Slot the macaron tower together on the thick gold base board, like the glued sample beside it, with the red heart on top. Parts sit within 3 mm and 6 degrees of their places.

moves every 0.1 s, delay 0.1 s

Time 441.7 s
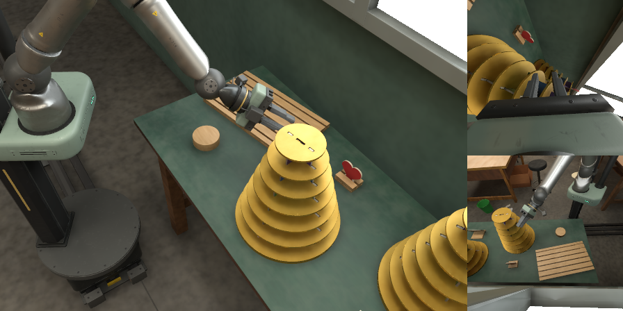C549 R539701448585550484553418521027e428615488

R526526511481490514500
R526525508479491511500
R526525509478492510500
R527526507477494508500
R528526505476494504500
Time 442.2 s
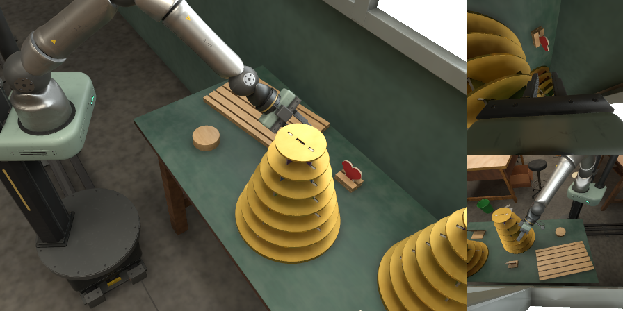C549 R552714453575562476563445555027e438626490

R530525507475494501500
R530523507475495499500
R531522508475496496500
R531521509476496494500
R529519510478496493500
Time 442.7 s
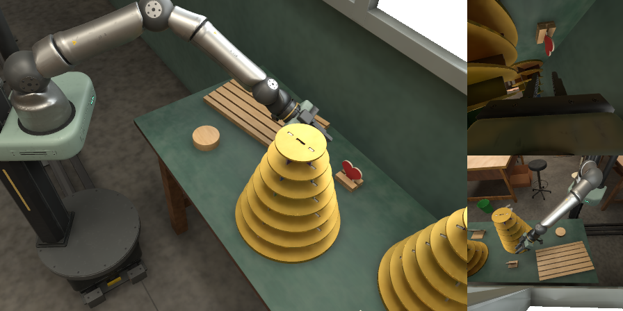C549 R568728455576549457558480579027e449660513

R524515508481496494500
R516511507487497496500
R509506503493499497500
R504502501497499498500
hold
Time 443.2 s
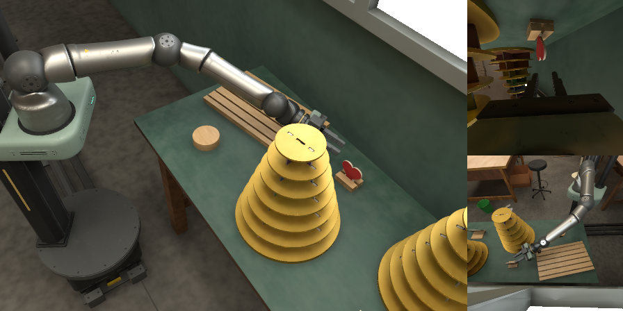C549 R580735459581529449553500585027e451691517

hold
R500500500
R500502500
R500507500e500508500
R500515500e500515500
